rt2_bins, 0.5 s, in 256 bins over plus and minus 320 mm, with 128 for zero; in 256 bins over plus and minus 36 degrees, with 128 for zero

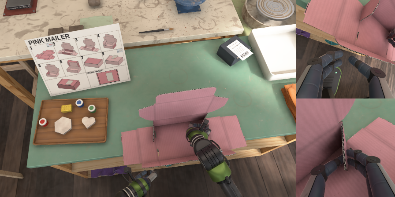R 601 -87 885, 55 -41 -72, -60 -80 0, 0, tips 0 -5 144, 12 8 146, -12 8 145. L 419 178 913, 45 -36 -82, 18 -86 47, 12, tips 0 15 145, 12 -14 147, -12 -14 147. Base. Camera 318 165 1828, 44 -3 -90, -12 -99 -3

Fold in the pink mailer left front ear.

0 128 128 128 128 128 128 255 128 128 128 128 128 128 128 128 128 150 132 131 130 138 126 230 128 128 128 128 128 128 128 128 128 128 128 128
